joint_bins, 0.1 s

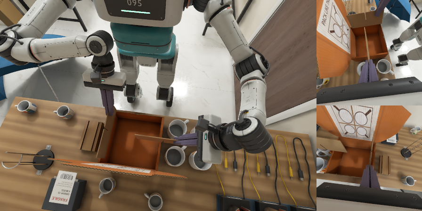R joints 81 27 -79 123 -124 103 90, 460 -75 983, 52 -2 -85, -3 -100 1, 2. L joints 67 38 -43 75 -90 101 -59, 546 195 1001, -1 -50 -87, -100 3 0, 2. Torso joints 365. Base. Camera 629 123 1559, -35 -2 -94, -11 99 2

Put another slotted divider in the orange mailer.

130 115 126 118 128 129 131 0 128 128 128 128 128 128 128 0 128 128 128 128
